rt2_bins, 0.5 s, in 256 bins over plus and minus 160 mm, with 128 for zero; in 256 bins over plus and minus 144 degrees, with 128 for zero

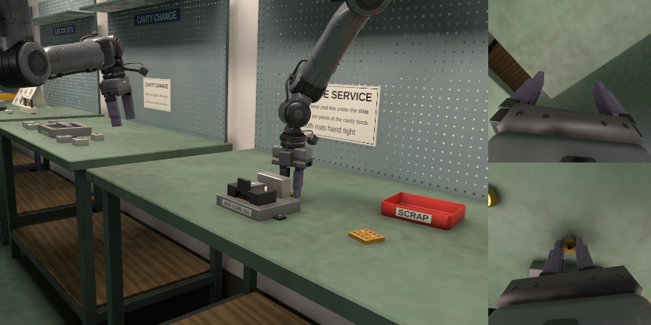R 315 -359 20, 0 0 -100, -35 -94 0, 25. L 426 164 179, 11 -13 -98, -99 -6 -10, 94. Base. Camera -834 -458 336, 96 19 -20, 20 -98 2

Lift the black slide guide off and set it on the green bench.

0 128 128 133 128 128 128 156 128 128 128 128 128 128 0 128 128 128
